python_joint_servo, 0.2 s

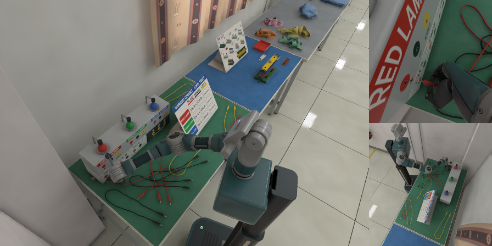R joints 61 5 -79 56 -141 78 0, 680 28 33, 61 33 -72, -27 -77 -58, 1, tips 17 35 106, 19 56 108, 7 45 62, -10 43 56, -22 42 51. Torso joints 749. Base. Camera 135 476 1249, 19 -62 -76, -94 -35 5
arm.servo_j([1.071, 0.094, -1.372, 0.979, -2.460, 1.366, -0.001])
arm.gripper.move(0.001)
arm.move_thumb(0.017, 0.035, 0.106)
arm.move_index(0.019, 0.056, 0.108)
arm.move_middle(0.007, 0.045, 0.062)
arm.move_ring(-0.010, 0.043, 0.056)
arm.move_little(-0.022, 0.042, 0.051)
torso.move(0.749)
base.move(0.000, 0.000, 0.000)

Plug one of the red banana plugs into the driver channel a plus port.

arm.servo_j([1.071, 0.093, -1.371, 0.976, -2.460, 1.364, -0.002])
arm.gripper.move(0.000)
arm.move_thumb(0.018, 0.042, 0.103)
arm.move_index(0.020, 0.049, 0.104)
arm.move_ring(-0.011, 0.043, 0.056)
